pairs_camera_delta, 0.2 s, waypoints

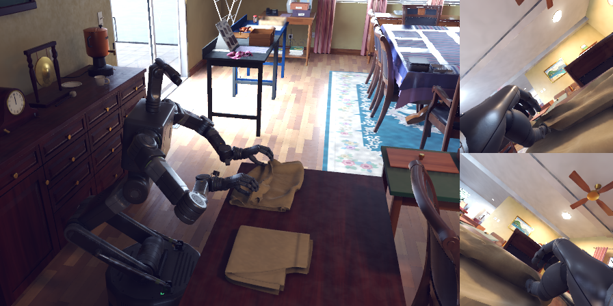R 102 164 1892, 82 56 7, 52 -71 -47, 31, tips 15 24 125, 21 70 125, 4 70 125, -12 70 122, -28 72 109. L 190 43 2146, 83 56 7, -52 71 47, 28, tips 15 -25 125, 21 -68 125, 4 -68 125, -13 -69 122, -28 -71 109. Base. Camera 1026, 0 -90 -44

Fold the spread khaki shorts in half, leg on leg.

R: position x=+1 y=-2 z=-1 grip=+10 thumb thumb_x=+0 thumb_y=-5 thumb_z=+0 index index_x=+0 index_y=+5 index_z=+0 middle middle_x=+0 middle_y=+5 middle_z=+0 ring ring_x=+0 ring_y=+5 ring_z=+0 little little_x=+0 little_y=+5 little_z=+0 | L: position x=+1 y=-2 z=-1 grip=+12 thumb thumb_x=+0 thumb_y=+6 thumb_z=+0 index index_x=+0 index_y=-6 index_z=+0 middle middle_x=+0 middle_y=-5 middle_z=+0 ring ring_x=+0 ring_y=-5 ring_z=+0 little little_x=+0 little_y=-5 little_z=+0 | base forward=+0 left=+0 turn_left=+0.0
